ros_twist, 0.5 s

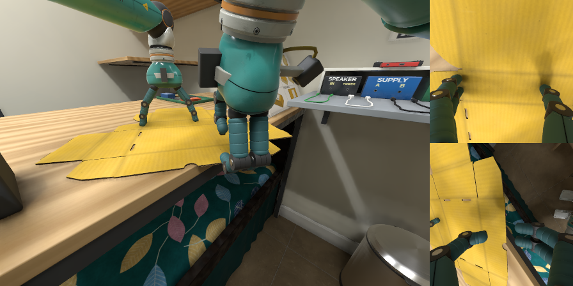R 398 -55 875, 40 5 -92, -91 -11 -40, 40, tips 0 -29 129, 12 28 130, -12 28 130. L 638 69 857, -5 0 -100, 13 -99 0, 126, tips 0 76 145, 12 -74 146, -12 -74 146. Base. Head -7 25. Camera 191 -11 978, 90 -11 -42, -12 -99 0

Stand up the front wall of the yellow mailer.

right_twist: {linear: {x: 0.009, y: 0.002, z: -0.032}, angular: {x: 0.01, y: 0.00, z: 0.01}}
right_gripper: {position: 0.041}
right_thumb: {thumb_x: 0.000, thumb_y: 0.000, thumb_z: 0.000}
right_index: {index_x: 0.000, index_y: 0.000, index_z: 0.000}
right_middle: {middle_x: 0.000, middle_y: 0.000, middle_z: 0.000}
left_twist: {linear: {x: 0.000, y: 0.000, z: -0.005}, angular: {x: 0.00, y: 0.00, z: 0.00}}
left_gripper: {position: 0.126}
left_thumb: {thumb_x: 0.000, thumb_y: 0.000, thumb_z: 0.000}
left_index: {index_x: 0.000, index_y: 0.000, index_z: 0.000}
left_middle: {middle_x: 0.000, middle_y: 0.000, middle_z: 0.000}
cmd_vel: {linear: {x: 0.000, y: 0.000}, angular: {z: 0.000}}
head: {pan: 0.00, tilt: 0.00}
